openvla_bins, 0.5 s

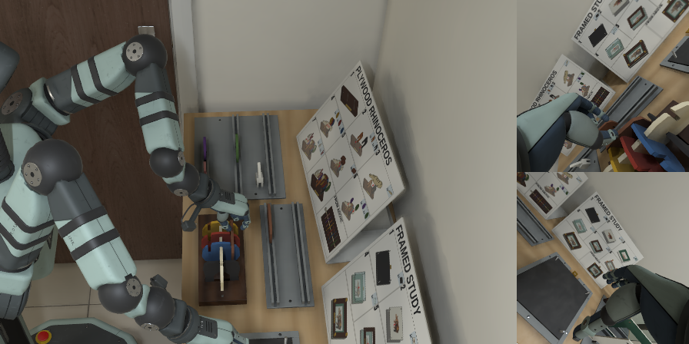R -77 323 1386, -1 65 76, 100 -4 5, 81, tips 13 -10 103, 18 89 104, 3 90 105, -11 90 102. L -50 123 1700, 5 62 79, -99 10 -2, 9, tips 12 -24 105, 13 -55 106, 6 -37 62, -8 -33 55. Base. Camera 1522, 1 -65 -76

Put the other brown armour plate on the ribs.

128 128 128 128 128 128 255 128 128 128 128 128 128 128 128 128 128 128 128 175 106 186 121 125 135 30 128 128 128 128 128 128 128 128 128 128 128 128 128 128 128
